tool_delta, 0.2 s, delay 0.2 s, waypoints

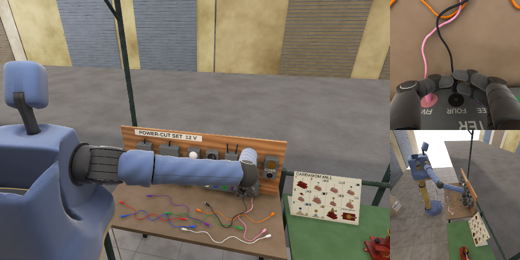R 315 1146 1244, 2 100 8, -95 -1 31, 2, tips 0 -15 159, 15 5 161, -15 15 160. Base. Camera 1197, -1 46 89, 100 1 0

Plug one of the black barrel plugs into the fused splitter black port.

R490501504501501499498t500509495i500492495m500493496 B500500500
